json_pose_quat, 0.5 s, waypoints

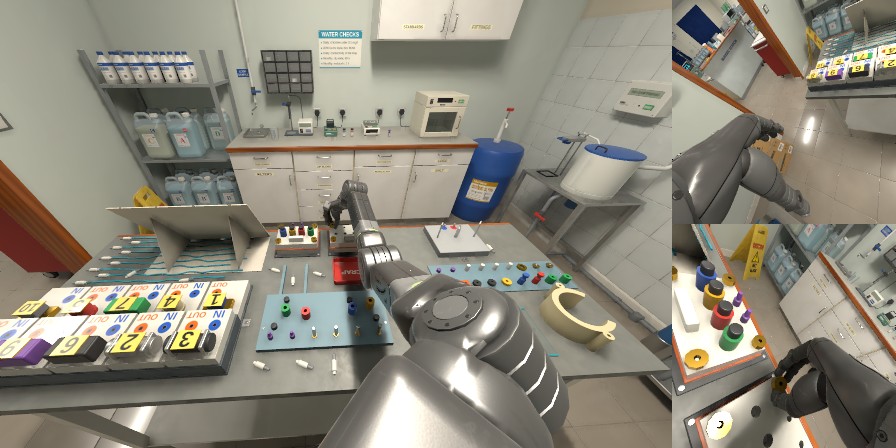R 548 -603 74, 0 0 -100, 98 -18 0, 18, tips 15 30 125, 24 62 126, 6 63 125, -10 40 66, -21 39 59. L 260 522 486, 0 0 -100, -100 0 0, 96, tips 15 12 123, 21 -106 124, 4 -106 125, -13 -107 122, -28 -104 102. Base. Head -48 38. Camera 48 -65 640, 53 -59 -61, -75 -67 0
{"right": {"position": [0.548, -0.603, 0.074], "rotation": [0.001, 0.767, 0.641, -0.002], "gripper": 0.018, "thumb": [0.015, 0.030, 0.125], "index": [0.024, 0.062, 0.126], "middle": [0.006, 0.063, 0.125], "ring": [-0.010, 0.040, 0.066], "little": [-0.021, 0.039, 0.059]}, "left": {"position": [0.260, 0.522, 0.486], "rotation": [0.002, 0.708, -0.707, -0.001], "gripper": 0.096, "thumb": [0.015, 0.012, 0.123], "index": [0.021, -0.106, 0.124], "middle": [0.004, -0.106, 0.125], "ring": [-0.013, -0.107, 0.122], "little": [-0.028, -0.104, 0.102]}, "base": [0.000, 0.000, 0.000], "head": [-0.841, 0.655]}

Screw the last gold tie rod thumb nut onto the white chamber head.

{"right": {"position": [0.549, -0.601, 0.074], "rotation": [-0.002, 0.984, 0.176, -0.001], "gripper": 0.000, "thumb": [0.016, 0.040, 0.122], "index": [0.023, 0.057, 0.124], "middle": [0.006, 0.059, 0.124], "ring": [-0.010, 0.040, 0.063], "little": [-0.021, 0.039, 0.056]}, "left": {"position": [0.260, 0.523, 0.486]}}
